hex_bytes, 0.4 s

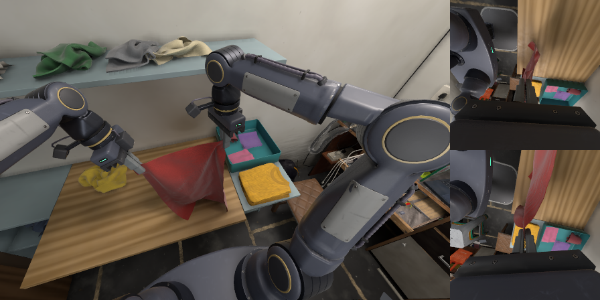R 1 356 360, -1 100 -1, -56 1 83, 2. L -244 381 282, 33 94 2, -28 7 96, 2. Base. Camera 1573, 0 73 68, 100 0 0

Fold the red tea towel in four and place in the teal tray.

8347D67EE83D894965FFE7FE7DF74C8098827F6FF0800800800
